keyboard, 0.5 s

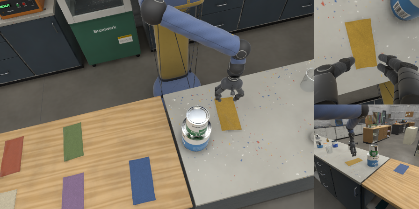R 312 1071 747, 0 100 0, -98 0 19, 64, tips 0 -44 177, 15 42 178, -15 42 178. Camera 1210, -8 83 56, 100 9 0

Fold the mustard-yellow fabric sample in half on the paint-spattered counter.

esc
